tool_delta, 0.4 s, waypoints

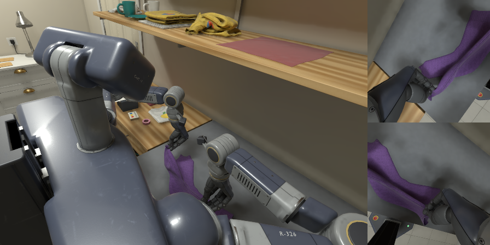R 91 582 391, -49 84 -24, 75 55 37, 0, tips 14 51 121, 22 46 124, 3 52 128, -12 47 122, -28 49 109. L -35 581 649, -52 84 -17, -80 -54 -26, 0, tips 12 -46 122, 22 -49 125, 3 -51 127, -12 -47 122, -28 -49 109. Base. Camera 1495, 2 57 82, 100 -4 0

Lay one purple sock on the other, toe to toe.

R491565514501506509500t507531480i496480488m503483490r500501500l501501500 L498434514499500500501t509465478i496524488m503516491l500500500 B500500500
